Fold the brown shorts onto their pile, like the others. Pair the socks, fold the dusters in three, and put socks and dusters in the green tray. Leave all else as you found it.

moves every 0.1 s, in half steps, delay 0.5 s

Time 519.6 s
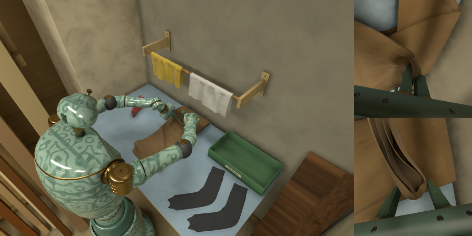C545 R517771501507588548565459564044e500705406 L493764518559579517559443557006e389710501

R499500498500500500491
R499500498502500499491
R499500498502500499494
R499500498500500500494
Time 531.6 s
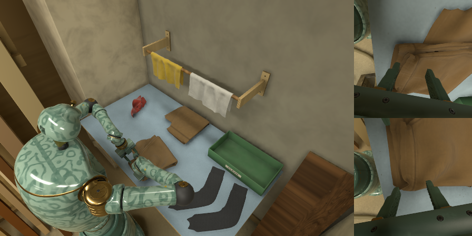C545 R446773414495594534570479568054e499700348 L425773441534594494570479568054e359712499

hold
hold
R499500498 L499500498
hold
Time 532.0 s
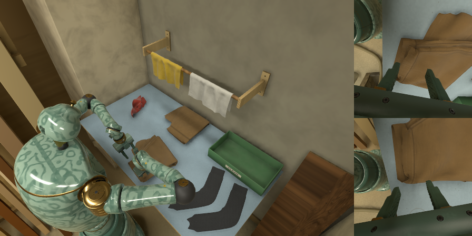C545 R446763412492596528571485569054e499692346 L422763441529595491570485569054e358706500

R499500498
hold
L499500498
hold
hold
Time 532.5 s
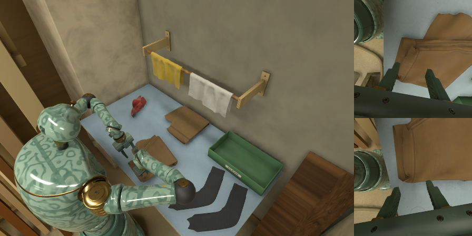C545 R446762411491596528571486569054e499691345 L422762441528596491571486569054e358705500

hold
R516498498497502500503 L499498518501502502503
R533496497496504501505 L500496538501502504505
R552492494493506501500 L501492558502504506500
R566490493490508500500 L501490571503506508500
R573490493490508500500 L500490577502508509500
R572492494490508500505 L500492577503508510505
R573490495489508499500 L501492578503506510500
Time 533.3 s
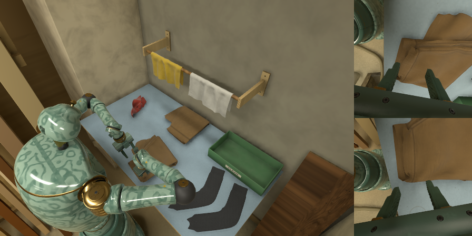C545 R447762411492596527571487569057e500691345 L422762443527596491571486569056e358705501

R572490494489508499500 L500490577503506510500
R572490494490508500500 L500490577505506509500
R573490493490510500505 L498490578505508509505
R572490494490510500500 L498490578502508509500
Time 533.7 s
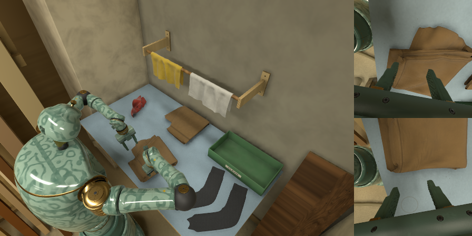C545 R460760410492597522575491566059e500688337 L422761457521597491575489565059e351700503

R567490495490508500500 L500490574502506509500
R556492494492506499500 L500492561503504508500
R540494496493504498500 L501494543504504505500
R522496498 L500496523
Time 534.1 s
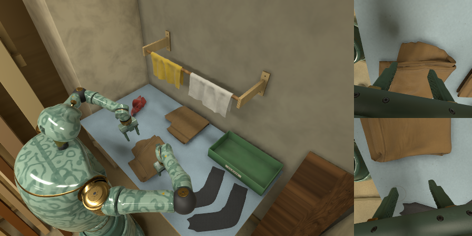C545 R478758409493599514579497561069e499685333 L422759475513599493579494561069e347695504

hold
R499500498500500500500
R499500498
hold
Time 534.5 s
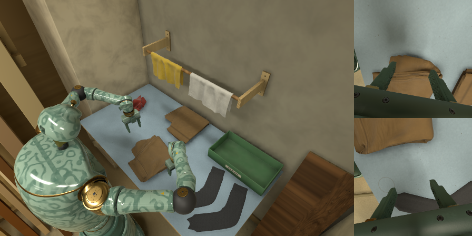C545 R490757409493599508582501557069e499684334 L422757488507599493582498557069e347692504

B503500501
B508501503
B513502505
B517503506
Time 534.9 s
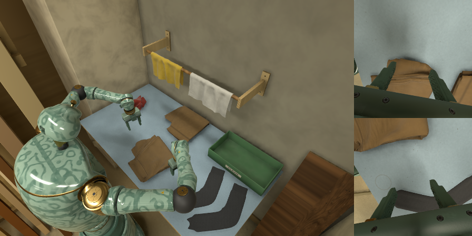C545 R493756408494600506582502557069e499684334 L422757491506600494582498557069e347692504

B521504507
B522504508
B522504508
B520503507
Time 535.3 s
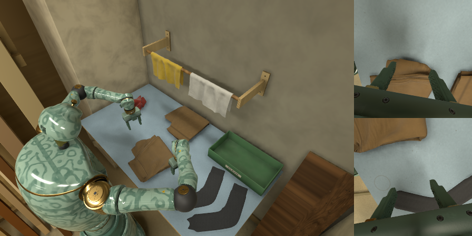C545 R494756411494600507582501557069e500684336 L423756493507600494582498557069e348692505

B517503505
B511502504
B506501502
hold
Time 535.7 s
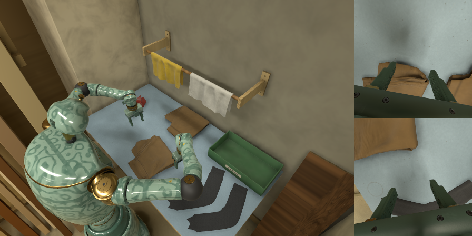C545 R499757422494600506581501559069e507684348 L426757503507600494581498559069e350692513

hold
hold
hold
R494504505 L511504491498500501500
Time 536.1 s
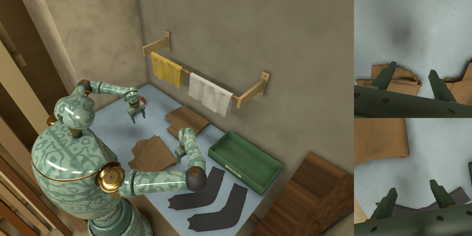C545 R501757428493600506580502560069e510684354 L427757508507600494580498560069e352692517

R487508510500502503500 L522508483497502502500
R481512518499504506500 L536512474497502502500
R476514522499504506497 L543514468495504504497
R475516523499504506500 L547516463494504502500
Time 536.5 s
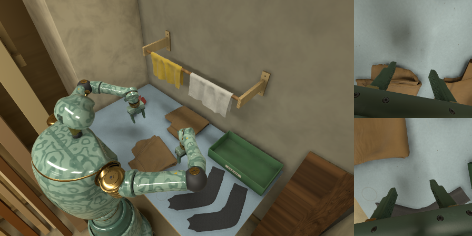C545 R501756428494600506580501560069e511684354 L427757508507600494580498560069e352692517

R475516523 L547518463494504502500
R475518523501504504500 L548516464495502504500
R475516523499504506500 L547516465495502504500
R475518523499504506500 L547518465494504502500
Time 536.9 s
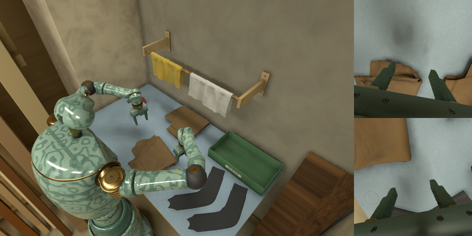C545 R498759431491599506581504559069e511685357 L433759504505600492581501559069e357693517

R475516523499502506497 L547516465494504502497
R475516523499504506500 L548516464495504504500
R476516522501504504500 L547516465497504502500
R478514517501502504500 L536514471497502502500
